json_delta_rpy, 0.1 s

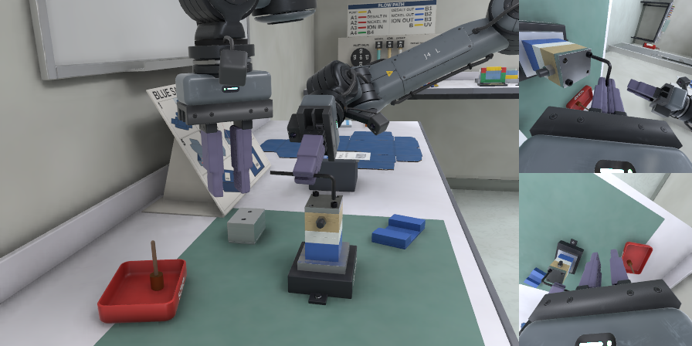R 642 -186 192, 0 0 -100, 66 -75 0, 21. L 493 -134 167, 87 -1 -50, 50 0 87, 4. Camera 1101 21 340, -90 -33 -27, -34 94 -4

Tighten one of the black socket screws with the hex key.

{"left": {"position": {"x": 0.0, "y": -0.4, "z": -1.9}, "grip": 0.00}}
